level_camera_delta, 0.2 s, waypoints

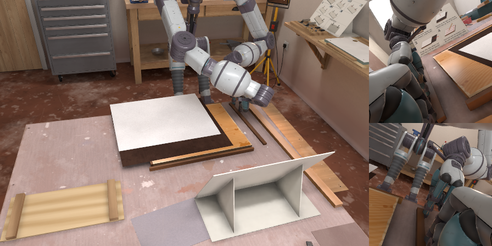R 318 902 1415, -13 96 24, -2 -24 97, 0, tips 29 54 100, 26 61 154, 9 54 93. L 293 903 1496, -3 95 -32, -26 31 92, 0, tips 30 -54 100, 26 -61 154, 9 -54 93. Base. Camera 1678, 1 57 82, 100 -2 0

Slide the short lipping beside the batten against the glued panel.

R475503492500500502500t501501500i503486494m499500499 L476498494500502501500t501499500i500495501m500499501 B500500500
